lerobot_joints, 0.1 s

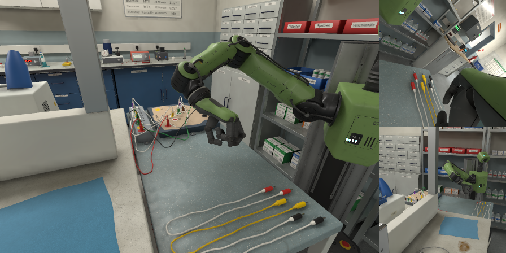R joints -17 125 84 75 65, 464 -350 130, 26 22 -94, -5 98 22, 6, tips 17 32 106, 18 62 108, 7 43 74, -10 40 66. Torso joints 470. Base. Camera 887 -210 411, -77 -45 -45, -51 86 1
{"j1.pos": -16.8, "j2.pos": 125.3, "j3.pos": 84.0, "j4.pos": 75.3, "j5.pos": 64.7, "grip.pos": 6, "thumb_x.pos": 17.2, "thumb_y.pos": 31.8, "thumb_z.pos": 106.5, "index_x.pos": 17.8, "index_y.pos": 62.3, "index_z.pos": 107.7, "middle_x.pos": 6.6, "middle_y.pos": 43.5, "middle_z.pos": 74.1, "ring_x.pos": -9.9, "ring_y.pos": 40.4, "ring_z.pos": 65.8, "t1.pos": 470.3, "forward.pos": 0.0, "left.pos": 0.0, "turn_left.pos": 0.0}

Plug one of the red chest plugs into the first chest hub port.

{"j1.pos": -17.1, "j2.pos": 126.4, "j3.pos": 86.8, "j4.pos": 72.3, "j5.pos": 70.6, "grip.pos": 6, "thumb_x.pos": 17.3, "thumb_y.pos": 31.6, "thumb_z.pos": 105.9, "index_x.pos": 17.5, "index_y.pos": 62.1, "index_z.pos": 107.6, "middle_x.pos": 6.6, "middle_y.pos": 43.5, "middle_z.pos": 74.2, "ring_x.pos": -9.5, "ring_y.pos": 39.8, "ring_z.pos": 65.0, "t1.pos": 470.2, "forward.pos": 0.0, "left.pos": 0.0, "turn_left.pos": 0.0}
